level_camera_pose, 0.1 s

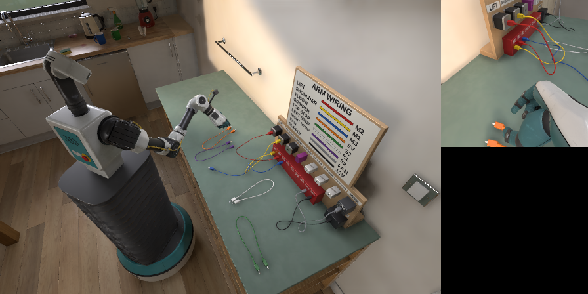R -19 933 1103, 39 81 44, 58 16 -80, 15, tips 15 26 124, 15 68 125, 7 44 74, -10 40 66, -22 39 60. Base. Camera 1039, -5 72 69, 100 6 0
R495733526539581544558516420015t500500500i500500500m500500500r500500500l500500500 B500500500

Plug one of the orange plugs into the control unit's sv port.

R493738526547581536558502419015t501500500m499499500
